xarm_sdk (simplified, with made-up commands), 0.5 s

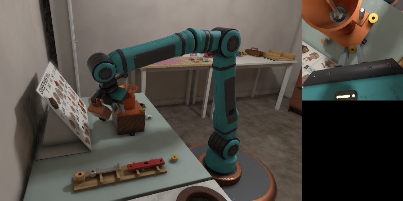R 667 -95 120, -36 -23 -90, -55 83 1, 24. Base. Camera 957 650 506, -47 -79 -39, -87 50 4
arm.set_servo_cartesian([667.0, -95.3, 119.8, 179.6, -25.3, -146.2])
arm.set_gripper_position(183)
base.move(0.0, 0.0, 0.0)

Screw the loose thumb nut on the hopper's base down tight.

arm.set_servo_cartesian([666.5, -96.3, 118.4, 180.0, -25.4, -149.8])
arm.set_gripper_position(299)
base.move(0.1, -0.1, 0.0)
